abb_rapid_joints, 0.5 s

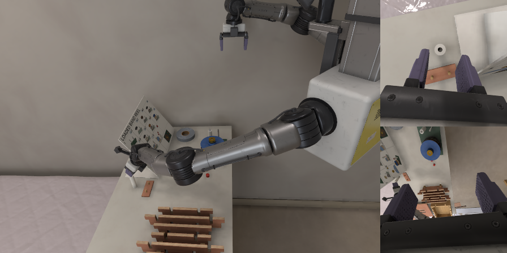R joints 114 7 -85 66 -68 103 -75, 546 29 574, 0 6 -100, -66 -75 -5, 94. L joints 62 60 -82 59 66 -40 -144, 620 623 134, 50 23 -84, 43 -91 0, 44. Torso joints 453. Base. Camera -307 816 987, 70 -41 -59, -57 -81 -12
T_ROB_R: MoveAbsJ [114.2,6.6,-85.4,66.3,-68.3,102.7,-75.0], vmax, fine, tool0;
T_ROB_R: g_MoveTo 94.0;
T_ROB_L: MoveAbsJ [62.3,60.0,-81.9,58.7,66.5,-39.9,-144.4], vmax, fine, tool0;
T_ROB_L: g_MoveTo 44.1;
Set_torso [453.2];
Set_base [0.0,0.0,0.0];

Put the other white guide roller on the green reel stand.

T_ROB_L: MoveAbsJ [62.0,56.9,-81.4,52.3,67.6,-38.4,-146.2], vmax, fine, tool0;
Set_base [-0.2,0.1,0.0];
